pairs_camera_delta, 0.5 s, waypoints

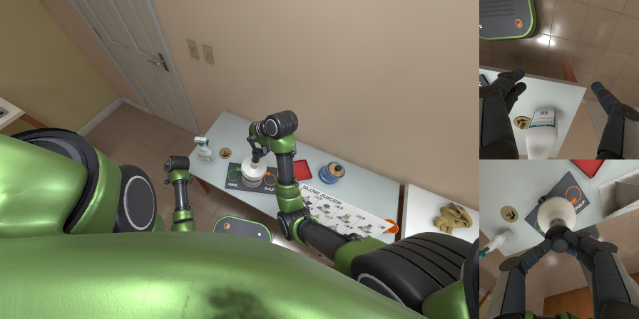R 78 -41 696, 3 47 88, 72 60 -35, 16, tips 0 -18 145, 12 16 146, -12 16 146. L -323 94 888, 0 44 90, -93 -33 16, 103, tips 0 60 146, 12 -60 147, -12 -60 147. Base. Camera 964, 0 -44 -90

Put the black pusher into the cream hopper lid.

R: position x=-2 y=+11 z=+16 grip=-15 thumb thumb_x=+0 thumb_y=+11 thumb_z=-4 index index_x=+0 index_y=-9 index_z=-4 middle middle_x=+0 middle_y=-9 middle_z=-4 | L: position x=+0 y=+0 z=+0 grip=+1 thumb thumb_x=+0 thumb_y=+0 thumb_z=+0 index index_x=+0 index_y=+0 index_z=+0 middle middle_x=+0 middle_y=-1 middle_z=+0 | base forward=+0 left=+0 turn_left=+0.0
